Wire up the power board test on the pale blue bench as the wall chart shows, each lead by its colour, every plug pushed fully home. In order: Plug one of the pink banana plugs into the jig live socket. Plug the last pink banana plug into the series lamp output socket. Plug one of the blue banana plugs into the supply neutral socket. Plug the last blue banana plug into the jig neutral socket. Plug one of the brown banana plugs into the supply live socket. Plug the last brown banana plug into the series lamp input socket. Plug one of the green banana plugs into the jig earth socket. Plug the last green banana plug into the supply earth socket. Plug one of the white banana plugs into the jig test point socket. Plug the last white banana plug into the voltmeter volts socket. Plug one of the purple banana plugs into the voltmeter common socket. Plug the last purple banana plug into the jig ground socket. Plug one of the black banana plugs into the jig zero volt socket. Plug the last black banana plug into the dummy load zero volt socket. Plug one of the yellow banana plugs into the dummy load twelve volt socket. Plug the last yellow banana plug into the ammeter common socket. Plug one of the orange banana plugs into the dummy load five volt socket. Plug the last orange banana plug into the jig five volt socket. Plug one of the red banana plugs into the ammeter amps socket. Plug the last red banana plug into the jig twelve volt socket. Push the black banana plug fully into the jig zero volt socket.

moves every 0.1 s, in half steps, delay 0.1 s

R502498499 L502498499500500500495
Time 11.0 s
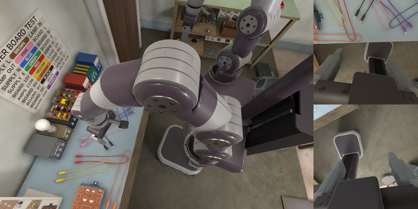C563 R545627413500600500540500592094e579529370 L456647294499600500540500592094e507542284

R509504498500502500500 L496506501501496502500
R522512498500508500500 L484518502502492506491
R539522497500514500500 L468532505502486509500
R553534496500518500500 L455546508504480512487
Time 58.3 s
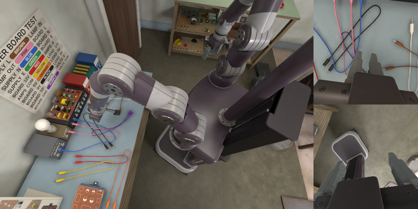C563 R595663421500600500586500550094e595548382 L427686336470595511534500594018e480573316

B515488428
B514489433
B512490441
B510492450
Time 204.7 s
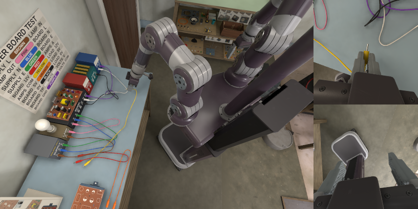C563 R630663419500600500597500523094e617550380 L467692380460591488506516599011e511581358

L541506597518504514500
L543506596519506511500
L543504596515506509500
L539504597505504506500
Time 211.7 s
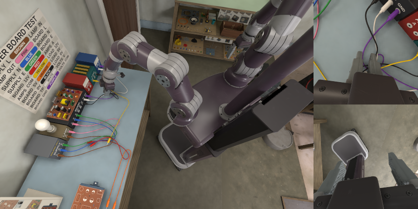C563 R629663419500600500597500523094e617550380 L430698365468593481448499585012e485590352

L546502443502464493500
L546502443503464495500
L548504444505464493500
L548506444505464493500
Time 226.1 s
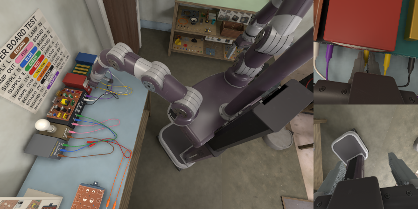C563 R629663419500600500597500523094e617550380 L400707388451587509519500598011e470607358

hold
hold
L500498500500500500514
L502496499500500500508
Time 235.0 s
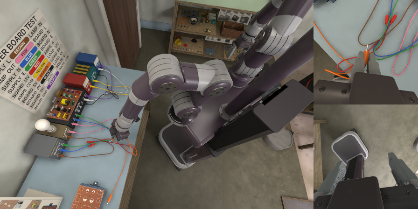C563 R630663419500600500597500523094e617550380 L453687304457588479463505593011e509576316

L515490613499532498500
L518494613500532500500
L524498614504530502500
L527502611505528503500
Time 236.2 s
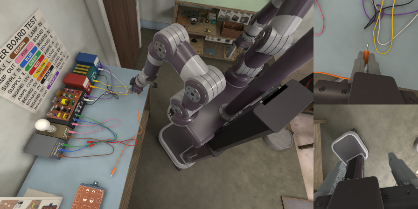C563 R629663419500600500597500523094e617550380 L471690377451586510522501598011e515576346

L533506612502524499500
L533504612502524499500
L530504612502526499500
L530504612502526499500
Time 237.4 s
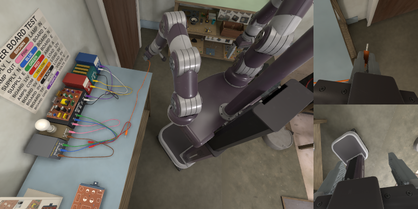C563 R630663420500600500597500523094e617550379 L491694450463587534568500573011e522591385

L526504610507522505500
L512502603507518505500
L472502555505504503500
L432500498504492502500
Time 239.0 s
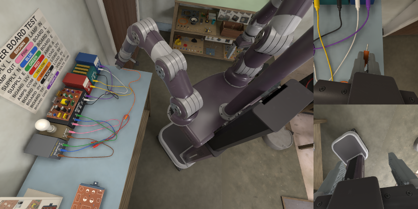C563 R630663419500600500597500523094e617550380 L435696416457589516533499594011e491592372

L406512442501480504500
L401516453501484507500
L410526467501486507500
L423534480501490504500
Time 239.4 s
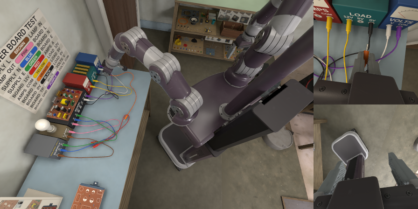C563 R629663419500600500597500523094e617550380 L417700407453588511523500597011e481600368

L447534491501494504500
L473526501
L490514503
hold
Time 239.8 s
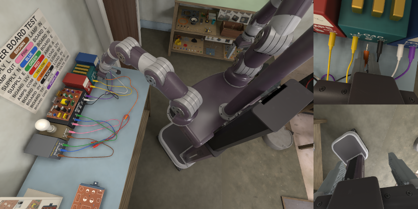C563 R629663419500600500597500523094e617550379 L409707406451587510520500598011e477609367

hold
hold
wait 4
L502498496
hold
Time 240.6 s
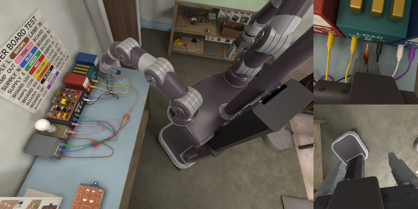C563 R629663419500600500597500523094e617550380 L409707406451587510520500598011e477609367

L502498499
hold
L500498500
L496498501
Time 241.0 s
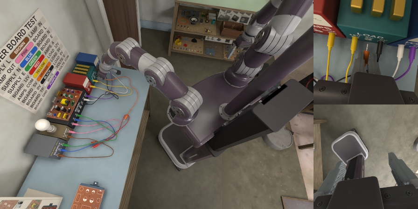C563 R629663419500600500597500523094e617550380 L409707406451587510520500598011e477609367

L493496501
L490496500
L490498500
L490498500
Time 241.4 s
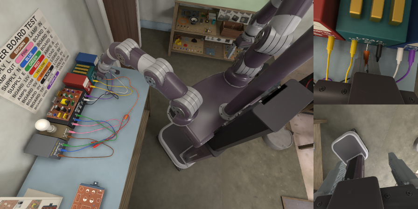C563 R629663419500600500597500523094e617550380 L407707406451587510520500598011e476611367

L491498502
L491496502
L490496503
L487498503
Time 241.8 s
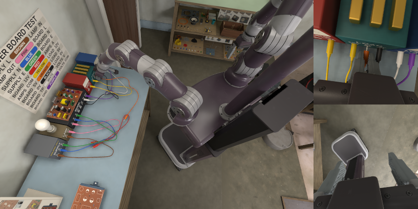C563 R630663419500600500597500523094e617550380 L405707406452587510520500598011e475612367

L485498504
L485498504
L482498504
L481498505
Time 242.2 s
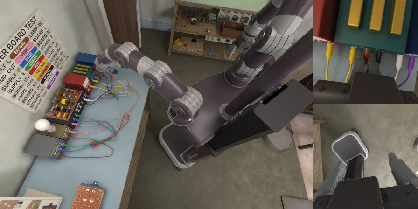C563 R630663419500600500597500523094e617550380 L403707407452587509520500598011e474614367

L488498502
L496498501
L498498501
hold
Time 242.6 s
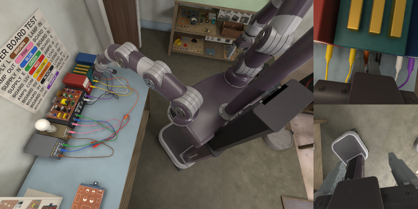C563 R629663419500600500597500523094e617550380 L403707407452587510520500598011e474614367

hold
hold
L500498500501500502514
L502496499501500502508
L508482497
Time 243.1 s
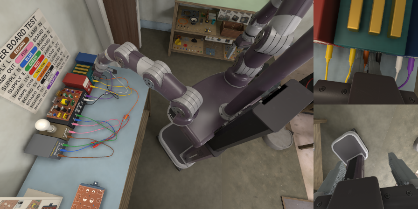C563 R629663420500600500597500523094e617550380 L403707407451587510519500598024e474614367

L515466493500500500500
L528458470499492498500
L538462445499482496500
L542476421499472493500
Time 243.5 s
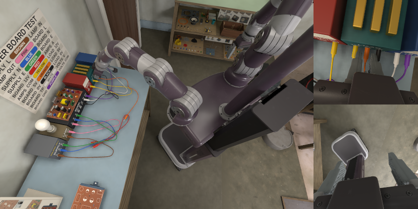C563 R629663419500600500597500523094e617550379 L408699401452587507513499599019e477602365

L545492406498466491503
L545500403498464491500
L546500400499464493493
L546500400501464492500
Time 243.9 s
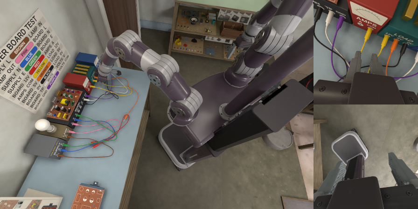C563 R629663419500600500597500523094e617550380 L418698380456590495488499599014e479593358

L547500401500464490500
L548500400500464490500
L547500401501464492500
L548498403501464492500
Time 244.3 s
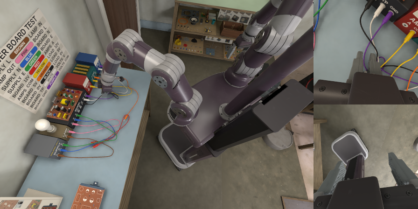C563 R629663419500600500597500523094e617550380 L426698362464592487465499594015e481587349

L548498403502464493503
Re500502500 L548500403502464493500e499478457
L548502403502464493494
L549506405504464492500
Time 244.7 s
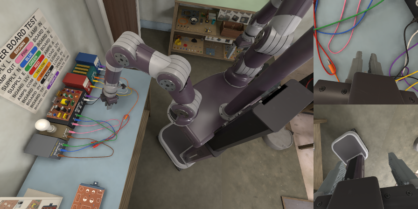C563 R629663419500600500597500523094e617551380 L438699338474595481439499579011e482582339

L551510406504464492500
L547512414503468495500
L541512426503472495500
L532510444502478496500
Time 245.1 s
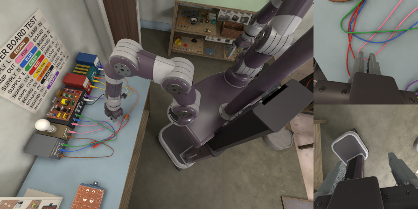C563 R630663419500600500597500523094e617551380 L447701320483596479422500562012e482581328

L520506464500486497500
L509502483
L503500495
hold
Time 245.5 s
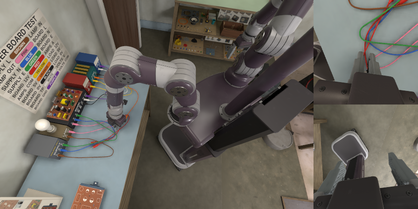C563 R629663419500600500597500523094e617551379 L450702315486597479418500557012e483582325

hold
L501514502500498500500
L501528502500496500500
L501536502
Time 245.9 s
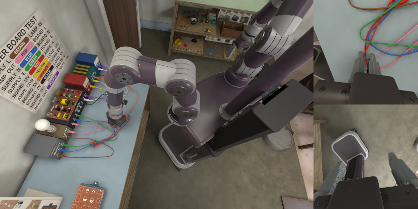C563 R630663419500600500597500523094e617551379 L450706315486597478417501556012e482585325

L501538502
L503534500
L500528500
L500516500
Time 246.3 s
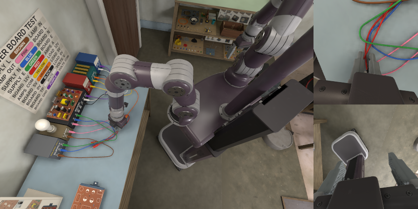C563 R629663419500600500597500523094e617551379 L450713315487597478417501556012e480592325

L502508499
hold
hold
hold
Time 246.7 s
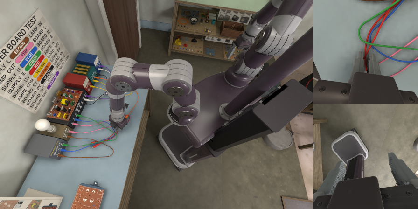C563 R630663419500600500597500523094e617551380 L450715315486597478417501556011e480593325

L500500500500498500488
hold
hold
hold
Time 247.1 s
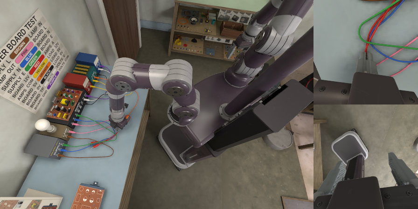C563 R629663419500600500597500523094e617551379 L450715315486597478416501555002e480593325

hold
hold
L500500500501500502512
hold
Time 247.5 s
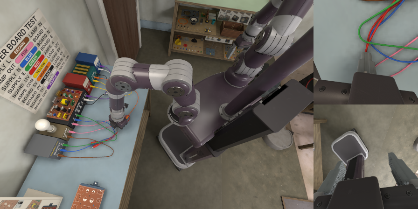C563 R629663419500600500597500523094e617551379 L450715315486597478416501555000e480593325

L502498499
hold
L500500500
hold
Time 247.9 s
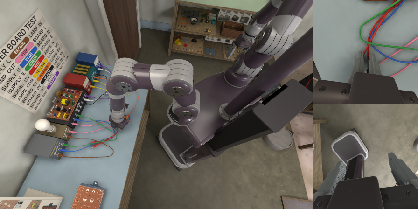C563 R629663419500600500597500523094e617551379 L450714315486597479417500555012e480593325

L500500500500500500494
L500500500500500500494
hold
hold
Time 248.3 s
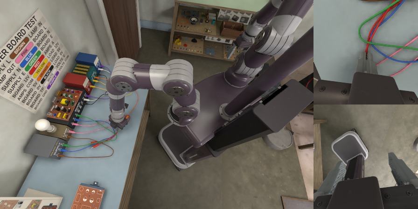C563 R629663419500600500597500523094e617551379 L450714315486597479417500555002e480593325

hold
hold
hold
hold
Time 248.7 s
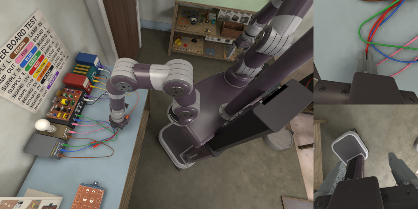C563 R629663419500600500597500523094e617551379 L450714315486597479417500555002e480593325

hold
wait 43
L508486504500498500500
L516468508500496500500
L523454510498494501495
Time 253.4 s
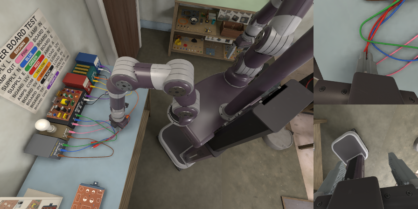C563 R629663419500600500597500523094e617551379 L451711316486597479416500554002e482590326

Re500502500 L530448512500492500500e519450511
L537450514499490498500
L541458513499490498500
L550476514500492500500
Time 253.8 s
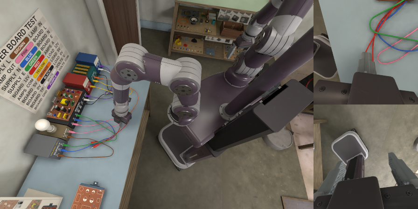C563 R629663419500600500597500523094e617551379 L459701319487596477412500548000e488579328

L558490515502494499500
L562498517500496497500
L564502516499496498500
L564502516500494500500
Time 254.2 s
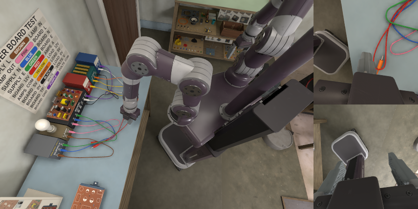C563 R630663419500600500597500523094e617551379 L474700323488596476410500544000e498578331

L564502516
L564502516502496499500
L561504518502494499500
L551506529
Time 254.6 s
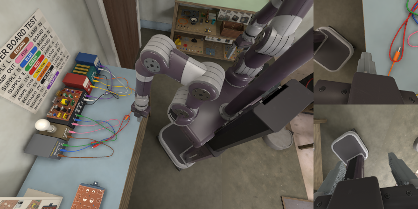C563 R630663419500600500597500523094e617551379 L487700328489596476409499541000e507577333

L541508539500496497500
Re500502500 L523510551500496497500e494506548
L504512560502496499500
L499512562502496499500
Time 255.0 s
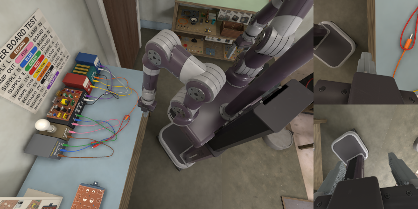C563 R630663419500600500597500523094e617551379 L491703339490596476408500538000e508579342

L496512562e496514544
Re500500503 L496512562502498499500e505520535
L497512564502496499500
L497512564
